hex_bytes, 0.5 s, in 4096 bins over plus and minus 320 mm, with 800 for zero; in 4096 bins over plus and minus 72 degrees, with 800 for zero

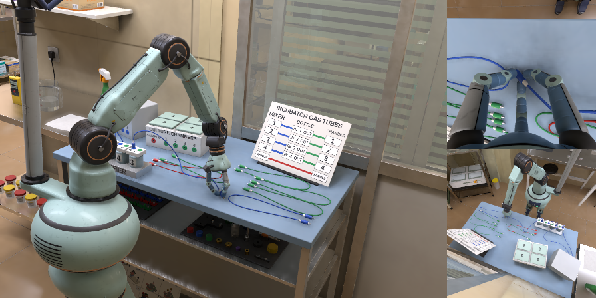R 34 878 1518, 14 97 -22, -52 26 81, 13, tips 0 -18 146, 11 6 146, -12 7 146. Base. Camera 897, 2 42 91, 100 -5 0

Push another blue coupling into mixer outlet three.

8007DA766800800800FF48008187F67D87E77E98237E87EF800800800
